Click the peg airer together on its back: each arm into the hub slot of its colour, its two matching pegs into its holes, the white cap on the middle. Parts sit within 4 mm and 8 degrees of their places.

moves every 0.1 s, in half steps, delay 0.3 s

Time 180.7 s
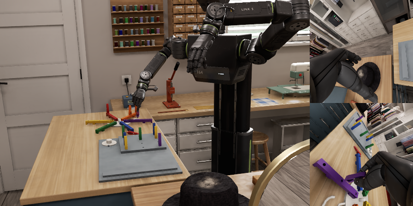C514 R473620689470595488496486401002t513529604i513549606m506538553r492535547l482536542e527537759 L537542530500600500563500578081t513510603i518411604m503410605r489410602l476412586e628500550

hold
R499498501504500493500
R494498500506500487500
R494498500508500485500
R494502500505500488500
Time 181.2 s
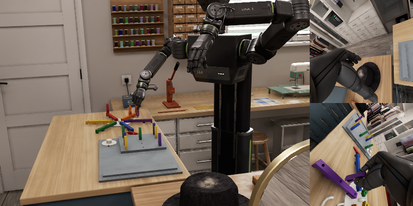C514 R473619689470595488496486401002t513529604i513549606m506538553r492535547l482536542e527537759 L537542530500600500563500578081t513510603i518411604m503410605r489410602l476412586e628500550

R499520501
R501538501
R503534500
R501518501
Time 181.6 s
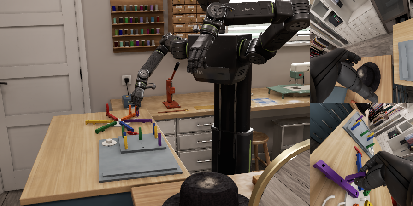C514 R472619689477597491495490401002t513529604i513549606m506538553r492535547l482536542e520533758 L537542529500600500563500578081t513510603i518411604m503410605r489410602l476412586e628500550

hold
hold
R501502501
hold
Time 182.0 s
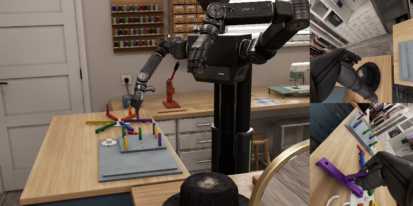C514 R472624689478597491495490401002t512529604i513549606m506538553r492535547l482536542e519536758 L537542530500600500563500578081t513510603i518411604m503410605r489410602l476412586e628500550

hold
R504502501499502510500
R506506503498504520500
R506510503498504520500
R504516504499504513500t503511497i502487495r499501500
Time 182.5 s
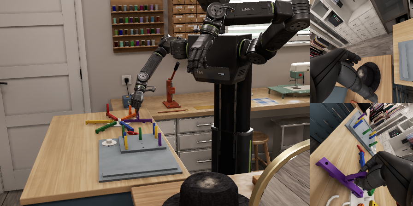C514 R472624689477597491495490401002t512529604i513549606m506538553r492535547l482536542e519536758 L537542529500600500563500578081t513510603i518411604m503410605r489410602l476412586e628500550

R502520504500504506500
R500526503500504503500
R496526502
R497526503500504500500
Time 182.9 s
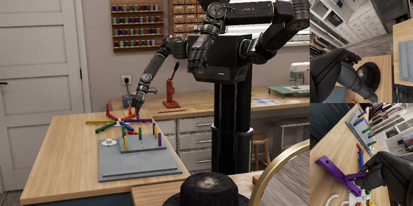C514 R472625689469595491494489401002t511529604i513548605m506538553r491536547l482536542e522537758 L538542529500600500563500578081t513510603i518411604m503410605r489410602l476412586e628500550

Rt502513496
hold
hold
hold
